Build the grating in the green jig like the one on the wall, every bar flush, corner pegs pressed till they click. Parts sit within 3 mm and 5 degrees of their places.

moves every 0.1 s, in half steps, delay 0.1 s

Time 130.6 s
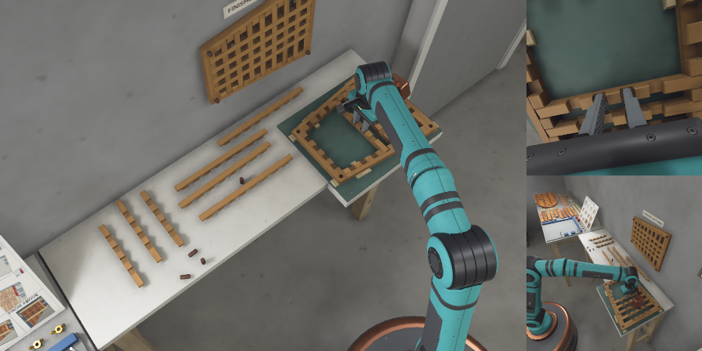C563 R567849474500600500439500579031

R487434492
R469422482
R435428466
R404444448
R382466436
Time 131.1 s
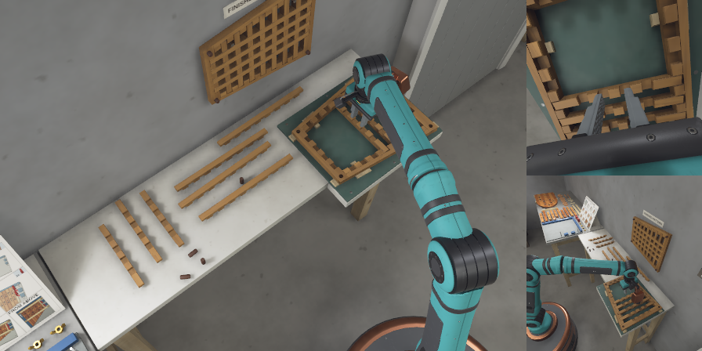C563 R560837470500600501439499579031

R370480430
R366490429
R364496429
R364498429498500502500
R366498429
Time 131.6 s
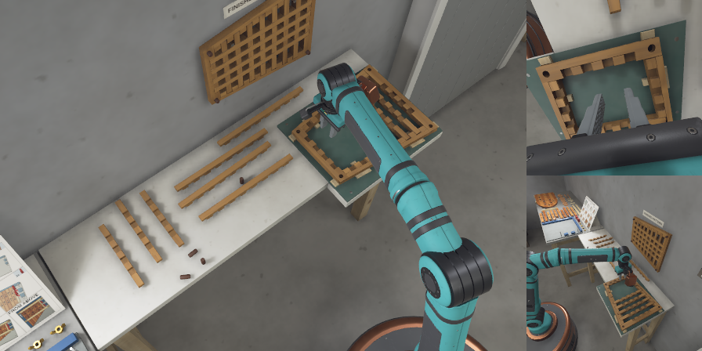C563 R534834457500600501439499579031

R366498429
R364498429
R364498429
R364498429
R364498429
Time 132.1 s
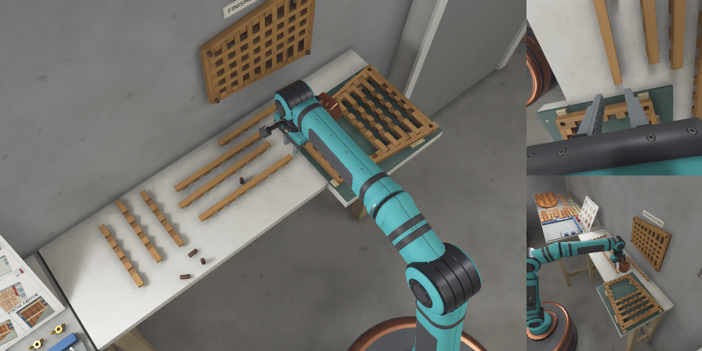C563 R507834443500600500439500579031

R365498427
R367498427
R366496429
R366496429
R366498429
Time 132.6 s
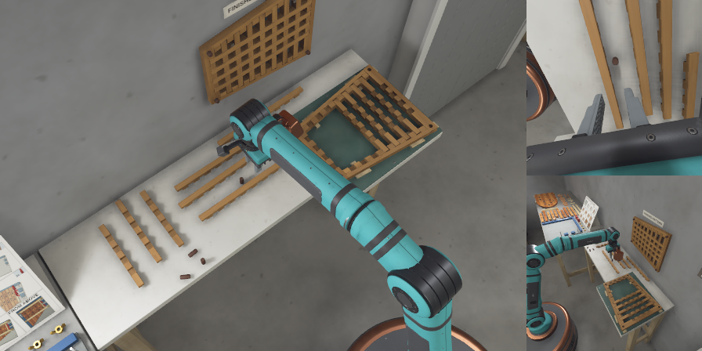C563 R480834428500600500439500579031

R366498429
R366498429
R366498431
R366498431
R366498429
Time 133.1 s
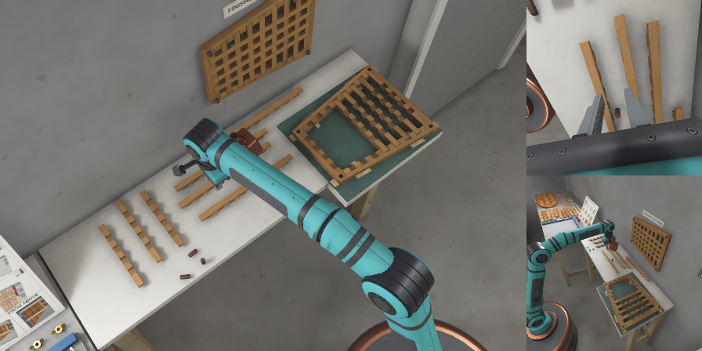C563 R452834414500600500439500579031

R366498429
R366498429
R368498429
R370500432
R376504435
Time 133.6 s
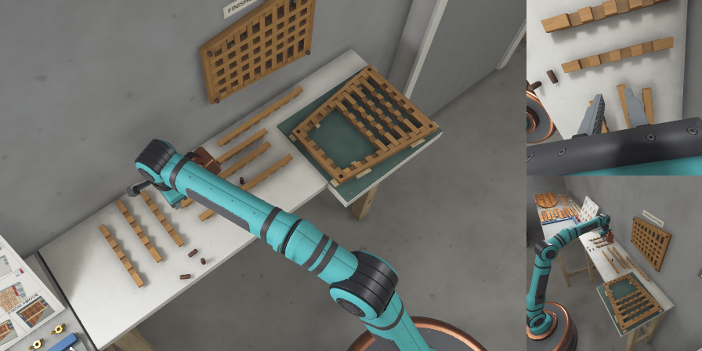C563 R425834400500600501439500579031

R389510441
R405518450
R435526464
R460530476
R482524489
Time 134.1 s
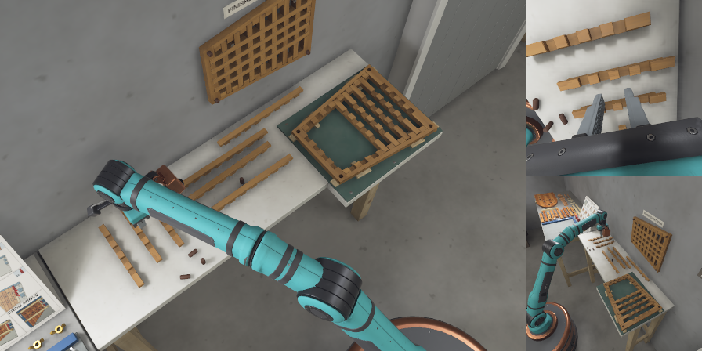C563 R405838389500600500439500579031

hold
hold
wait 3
R504496501
R506496503
hold
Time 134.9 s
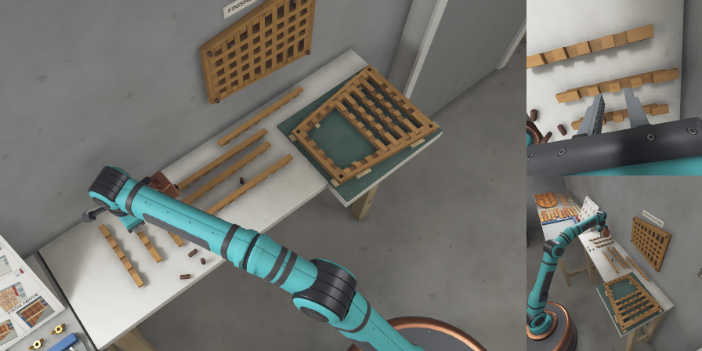C563 R403841388500600500439500579031

hold
hold
hold
R504512501
R504528501
R504544501
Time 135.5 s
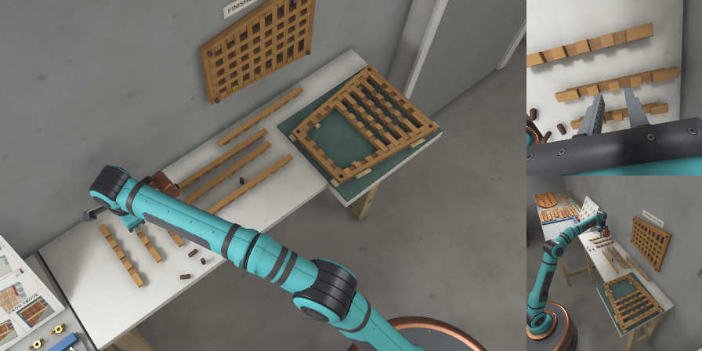C563 R403842389500600500439500579031

R504550499
R504546499
R504536499
R502520500
R502508500
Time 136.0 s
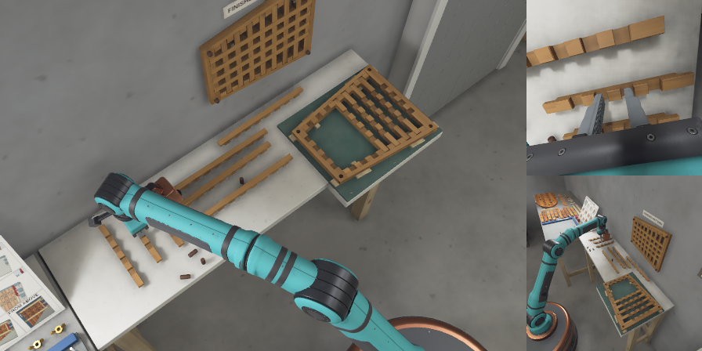C563 R404851389500600500439500579031

hold
R502498498500500500469
hold
hold
hold
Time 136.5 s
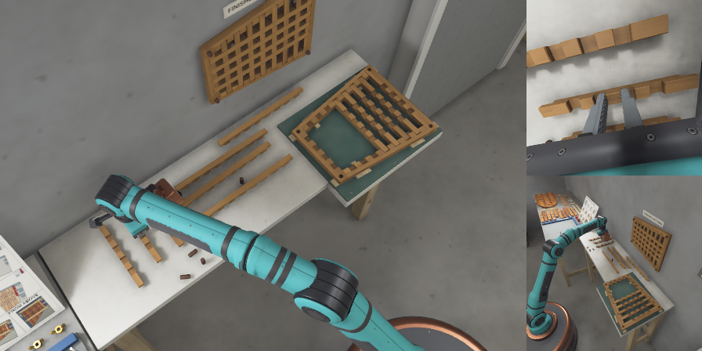C563 R403852389500600500439500579020

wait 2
R504478501
R504458501
R511430504
R525416511
R554418526
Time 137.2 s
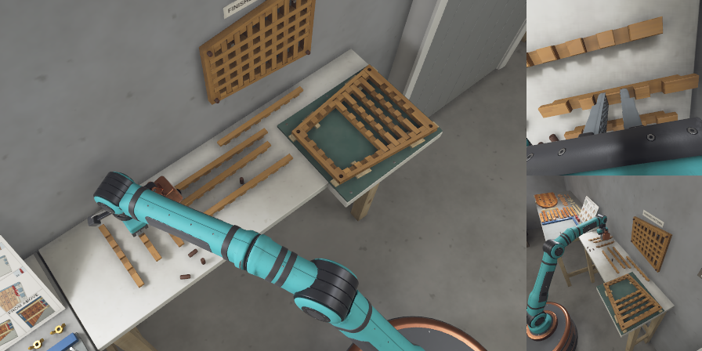C563 R404845389500600500439500579020

R586430542
R612452555
R625472561
R631486564
R633492565
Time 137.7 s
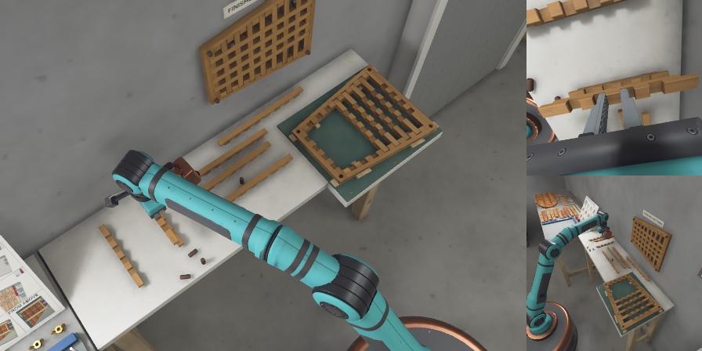C563 R422835398499600500439500579020

R635494565
R635496565
R633498565502500500500
R633498565
R633496565
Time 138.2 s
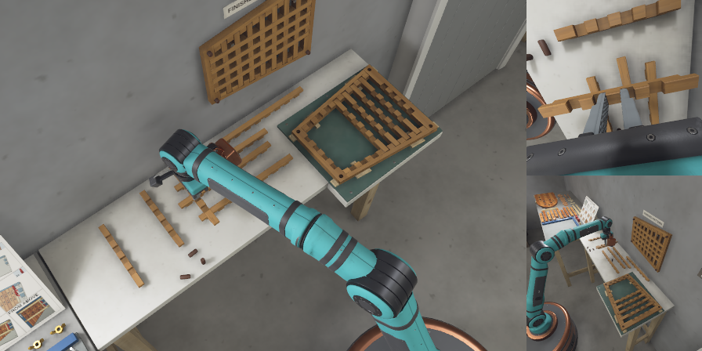C563 R449834412499600500439499579020

R635496565
R635496563
R633496565
R633496565
R633498565502500498500
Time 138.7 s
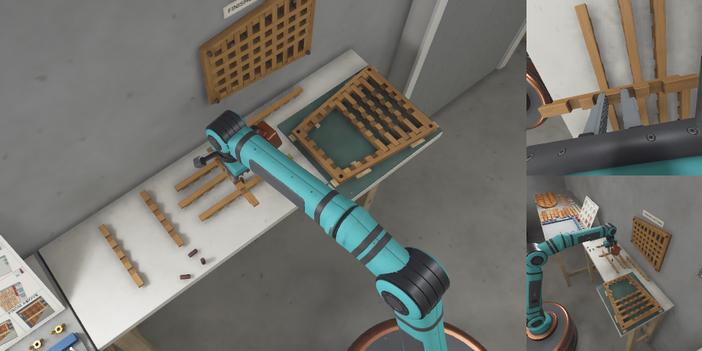C563 R475834425499600500439499579020

R633496563
R633498563
R631496562
R631498564
R631498564
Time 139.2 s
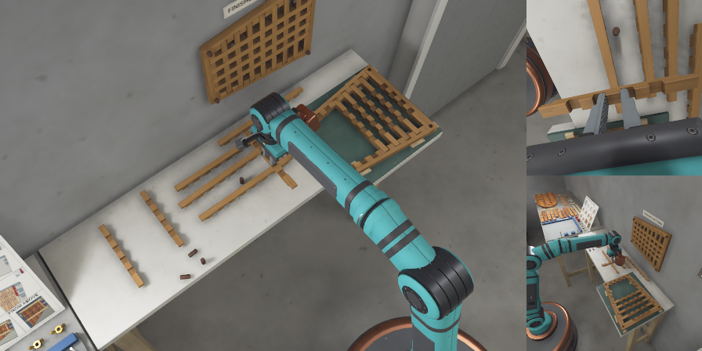C563 R502834439499600501439499579020

R633498565
R633496563502502500500
R633496563
R631496562
R631498562
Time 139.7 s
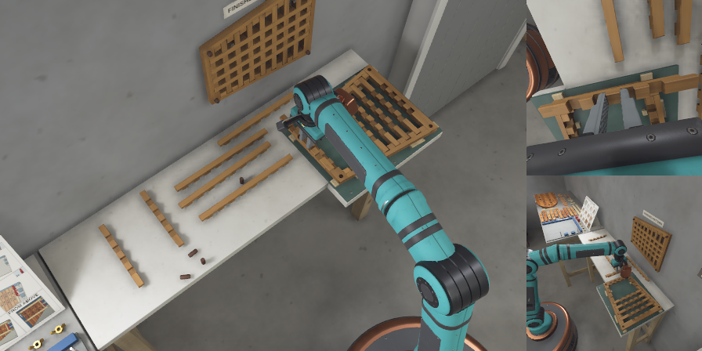C563 R529834452498600501439498579020

R627502562
R624508559
R607520550
R588530540
R558538527
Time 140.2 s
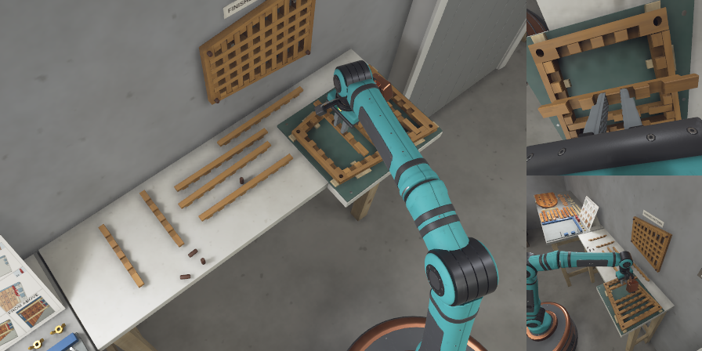C563 R553837465498600501439498579020

R534538516
R515526507
hold
hold
hold
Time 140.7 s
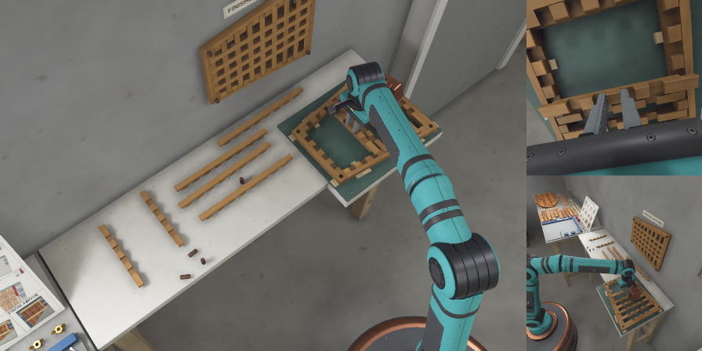C563 R559843468499600501439498579020

hold
hold
R499498496
R497498495
hold
R497496495
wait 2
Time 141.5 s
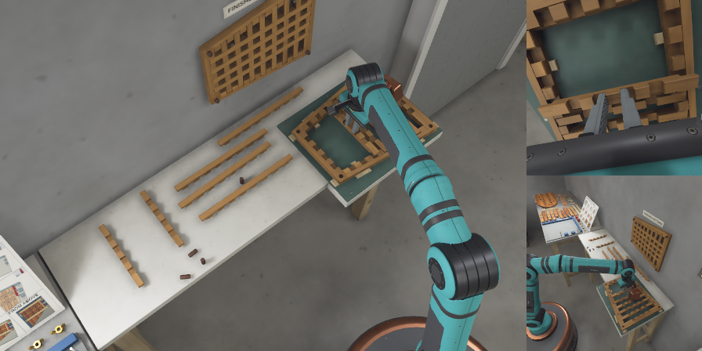C563 R559843468499600501439498580020

hold
R500506498502498500500
R500516498
R500520498
R500518498502500502500
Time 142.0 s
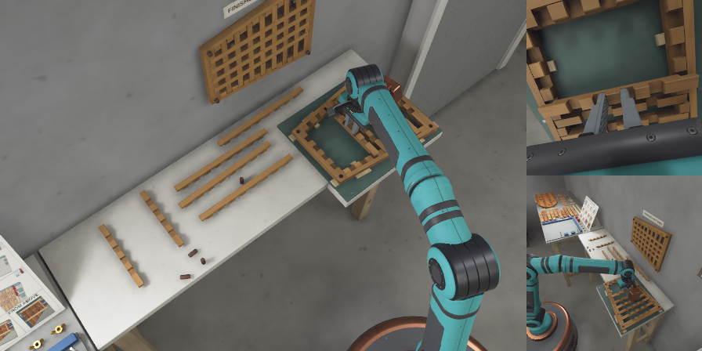C563 R559845468498600502439497579020

R501512496
R503508494
R503506494498500498500
R501508496
R498508498496500497500
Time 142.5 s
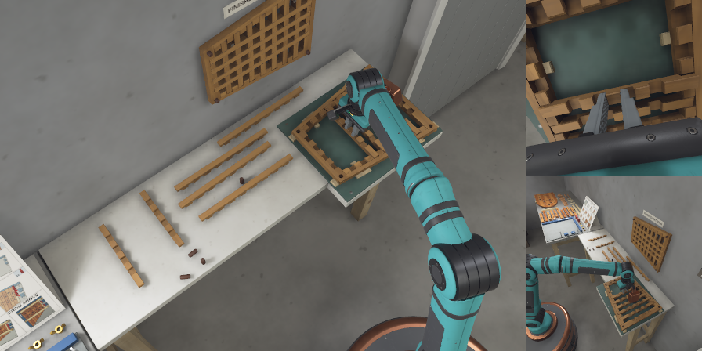C563 R559848467498600502439498579020

R498510498496500497500
R500506498
R500504498
hold
hold
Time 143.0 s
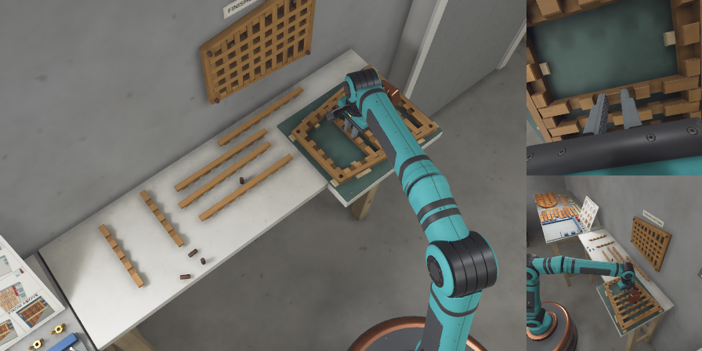C563 R559850468500600500439500579020

hold
R498498498500500500510
R498498498500500500508
hold
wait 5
R500486498
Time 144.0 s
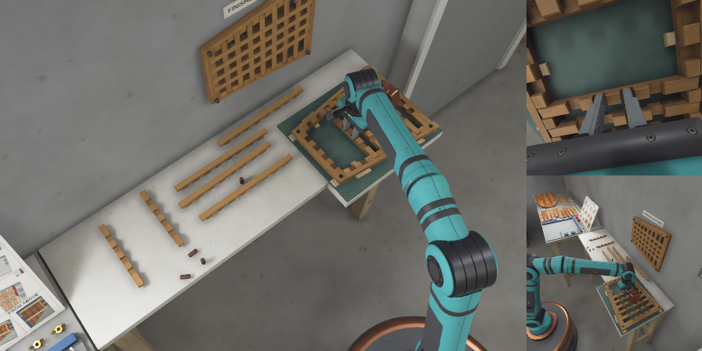C563 R559850468500600500439500579028

R500468498
R495446493
R482428487
R456424472500500500503
R425436454
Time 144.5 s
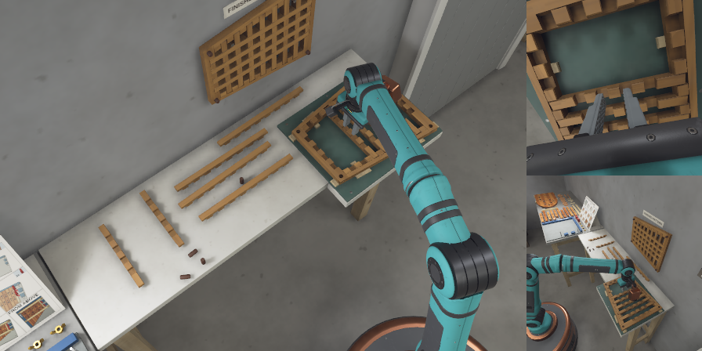C563 R556840466500600500439500579031

R399456439
R381474430
R375486425
R373492424
R372494422
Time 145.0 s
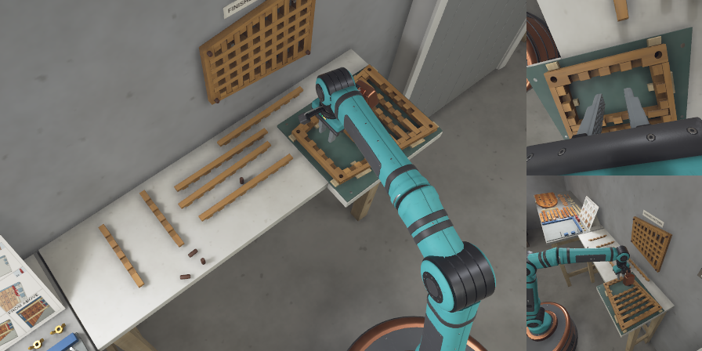C563 R534835453500600500439500579031

R371496424
R371498424
R371498424
R372498422
R372498422
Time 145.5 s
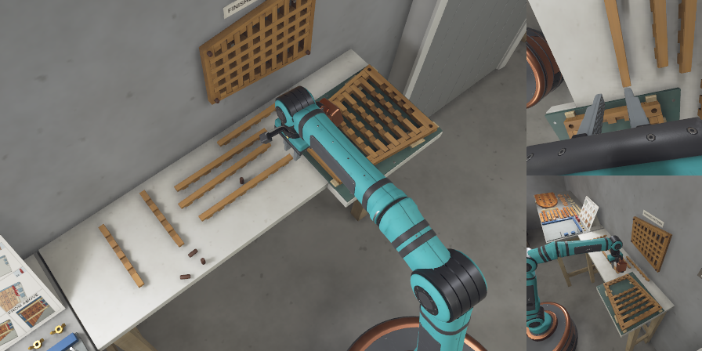C563 R508834438500600500439500579031

R372498422
R371498424
R371498424
R371498424
R371498424
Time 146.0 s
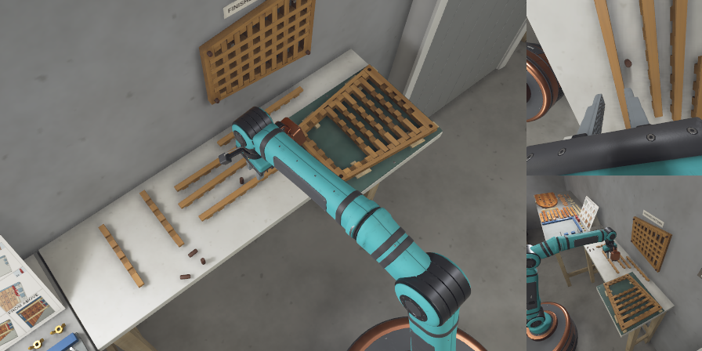C563 R482834422500600500439500579031

R373498424
R373498424
R373496424
R373498424
R373498424
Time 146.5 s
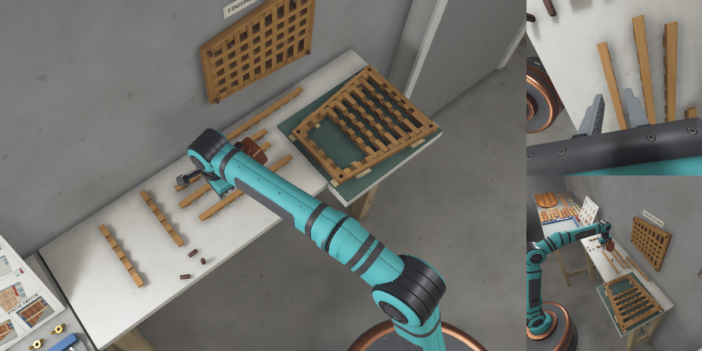C563 R456834407500600500439500579031

R373498424
R373498424
R373498426
R373498426
R373498426
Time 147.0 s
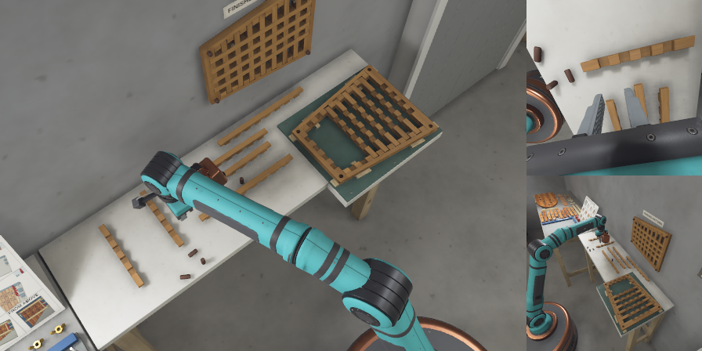C563 R429834392500600500439500579031

R375498425
R377498425
R379500427
R388506433
R401514441
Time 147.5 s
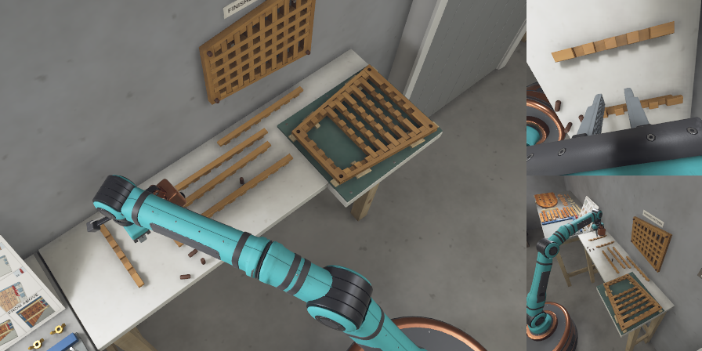C563 R404835377500600500439500579031

R425524454
R451530469
R475528483
hold
hold
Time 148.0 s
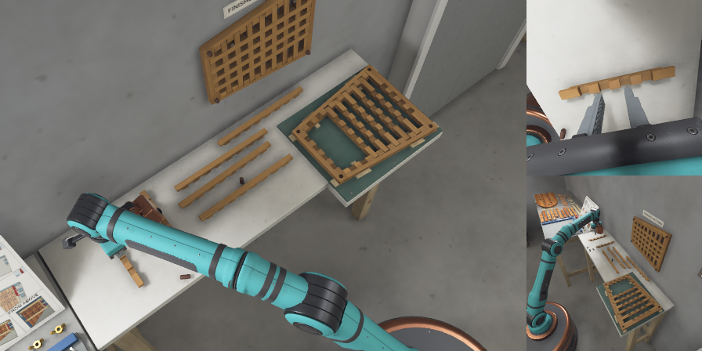C563 R393840370500600500439500579031

hold
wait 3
R506496503
hold
hold
hold
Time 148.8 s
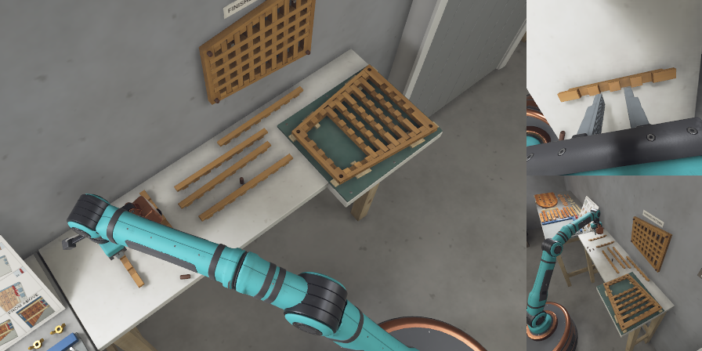C563 R393840370500600500439500579031

hold
R504512499
R504528501
R504544501
R502552500
R502546500
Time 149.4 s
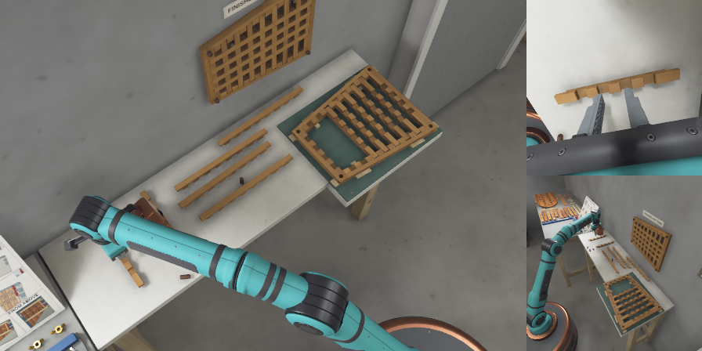C563 R394845371500600500439500579031

R502536498
R502520498
hold
hold
R502498500500500500469
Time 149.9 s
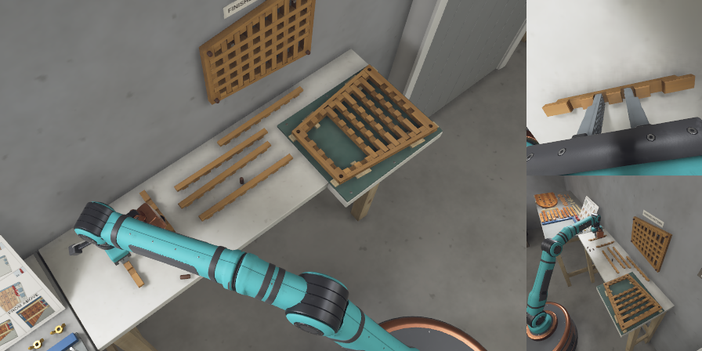C563 R394852370500600500439500579031

hold
hold
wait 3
R504480501
R504460501
R511432504
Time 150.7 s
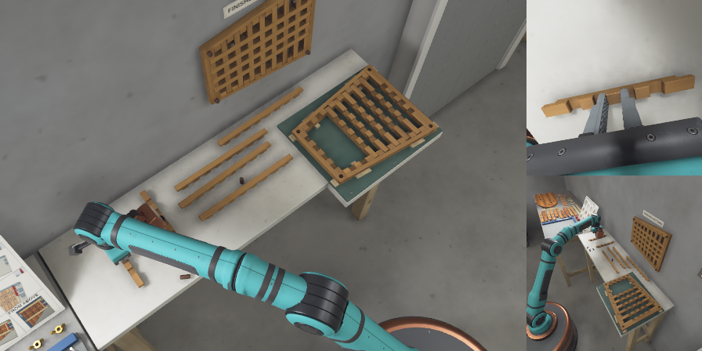C563 R393851370500600500439500579020

R523418510
R550418527
R580430543
R605450558
R618468564
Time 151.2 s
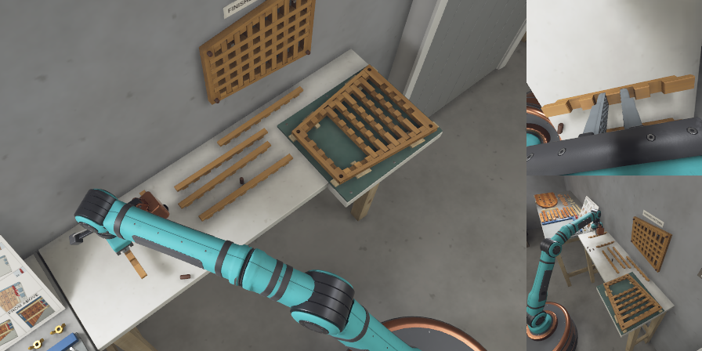C563 R402837375500600500439500579020

R624484569502500500500
R625492571
R627494572
R630496570
R628496570
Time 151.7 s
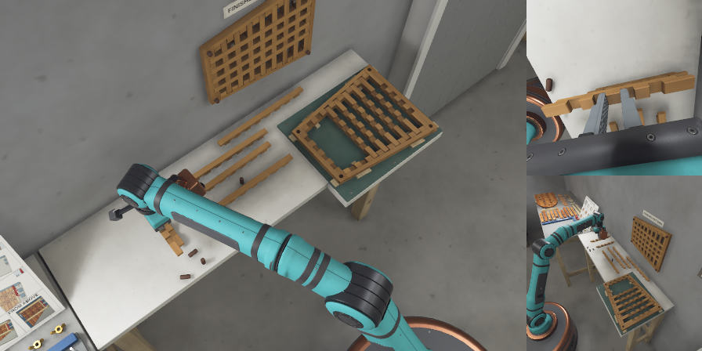C563 R426834389499600500439499579020

R628496570
R627496572
R628496570
R628496570
R628498570
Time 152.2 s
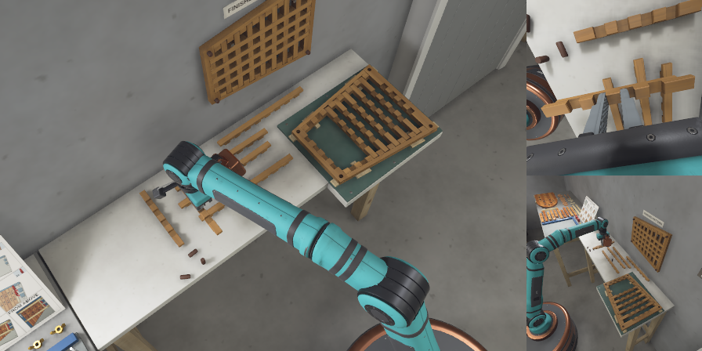C563 R451834404499600500439499579020

R628498570502500500500
R628498570
R628496570
R625496571
R625496571
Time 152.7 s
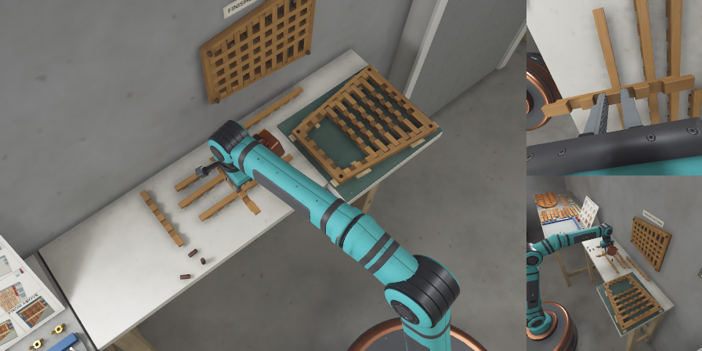C563 R477834419499600501439499579020

R625496571
R628498570
R628498570
R626498569
R626498569
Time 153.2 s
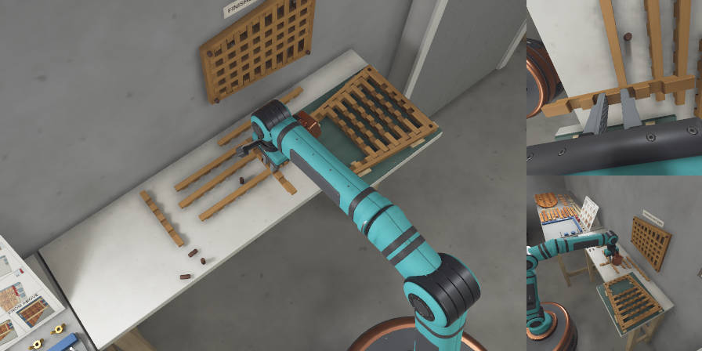C563 R502834434498600501439498579020

R626498569
R626496569
R626496569
R624498567502500498500
R622502567
